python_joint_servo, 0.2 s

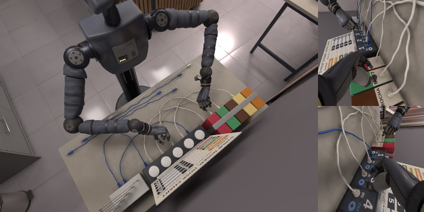R joints 49 38 -73 103 37 -34 -36, 569 -40 956, 72 3 -69, -3 100 0, 13, tips 15 27 124, 15 67 126, 7 43 73, -10 40 65, -22 39 59. L joints 42 75 -76 110 -2 -7 4, 533 302 954, 79 15 -59, -19 98 0, 13, tips 16 -27 124, 15 -66 125, 6 -44 73, -10 -41 63, -22 -39 58. Torso joints 798. Base. Camera 718 -151 1937, -34 18 -92, 52 85 -2
right.servo_j([0.849, 0.658, -1.266, 1.803, 0.648, -0.588, -0.632])
right.gripper.move(0.013)
right.move_thumb(0.015, 0.027, 0.124)
right.move_index(0.015, 0.067, 0.126)
right.move_middle(0.007, 0.043, 0.073)
right.move_ring(-0.010, 0.040, 0.065)
right.move_little(-0.022, 0.039, 0.059)
left.servo_j([0.730, 1.304, -1.324, 1.926, -0.026, -0.127, 0.074])
left.gripper.move(0.013)
left.move_thumb(0.016, -0.027, 0.124)
left.move_index(0.015, -0.066, 0.125)
left.move_middle(0.006, -0.044, 0.073)
left.move_ring(-0.010, -0.041, 0.063)
left.move_little(-0.022, -0.039, 0.058)
torso.move(0.798)
base.move(0.000, 0.000, 0.000)

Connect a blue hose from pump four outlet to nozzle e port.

right.servo_j([0.789, 0.735, -1.185, 1.950, 0.560, -0.730, -0.484])
right.move_index(0.015, 0.066, 0.126)
right.move_ring(-0.010, 0.040, 0.066)
left.servo_j([0.434, 1.301, -1.064, 2.089, -0.325, -0.371, 0.265])
left.move_middle(0.006, -0.044, 0.074)
left.move_ring(-0.010, -0.041, 0.065)
left.move_little(-0.021, -0.039, 0.060)
